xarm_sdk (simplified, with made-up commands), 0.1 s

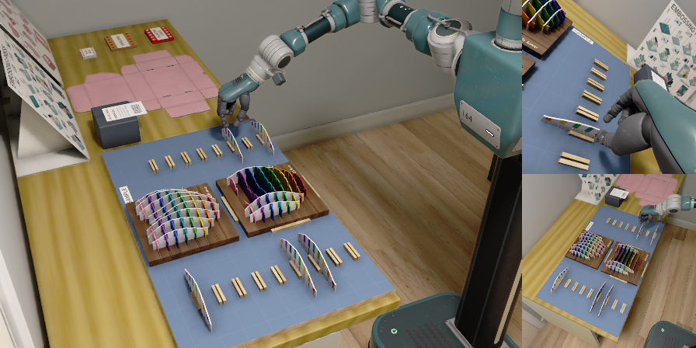R 516 -451 93, 13 0 -99, 99 -10 13, 4, tips 15 33 124, 15 61 126, 6 43 74, -10 41 66, -21 39 60. Camera 956 889 947, -29 -75 -59, -93 37 -1
arm.set_servo_cartesian([516.3, -450.6, 93.4, 172.6, -0.5, 84.3])
arm.set_gripper_position(33)
arm.move_thumb(15.2, 33.1, 124.5)
arm.move_index(15.4, 60.6, 125.6)
arm.move_middle(6.4, 43.1, 73.7)
arm.move_ring(-9.5, 40.7, 65.9)
arm.move_little(-21.3, 39.1, 59.5)

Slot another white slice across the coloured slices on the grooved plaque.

arm.set_servo_cartesian([517.6, -450.4, 81.6, 172.6, -0.5, 84.3])
arm.set_gripper_position(36)
arm.move_thumb(15.3, 33.2, 124.8)
arm.move_index(15.2, 60.5, 125.6)
arm.move_middle(6.3, 43.1, 73.8)
arm.move_ring(-9.5, 40.7, 65.4)
arm.move_little(-20.8, 39.0, 59.0)
